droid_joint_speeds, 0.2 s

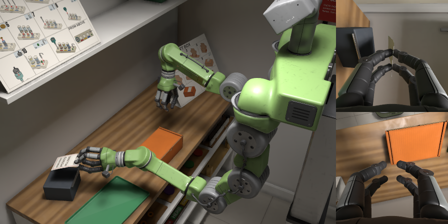R joints 1 8 87 17 64 -145 -21, 567 -177 1061, 0 11 -99, 17 98 10, 20, tips 18 -18 147, 18 18 146, -18 18 147, -18 -18 146. L joints -4 -4 26 77 -53 -38 -109, 701 270 1028, 91 41 -11, 10 4 99, 0, tips 18 7 146, 18 -4 146, -18 -5 146, -18 6 146. Torso joints 766. Base. Camera -94 1002 1961, 40 -72 -57, -87 -48 0

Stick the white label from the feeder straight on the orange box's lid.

[0.00, 0.00, 0.00, 0.00, 0.00, 0.00, 0.00, 0.84, 0.000, 0.000, 0.000, 0.000, 0.000, 0.000, 0.000, 0.000, 0.000, 0.000, 0.000, 0.000, 0.00, -0.02, 0.03, 0.02, 0.04, -0.01, -0.04, 1.00, 0.000, 0.000, 0.000, 0.000, 0.000, 0.000, 0.000, 0.000, 0.000, 0.000, 0.000, 0.000, 0.000, 0.000, 0.000, 0.00]
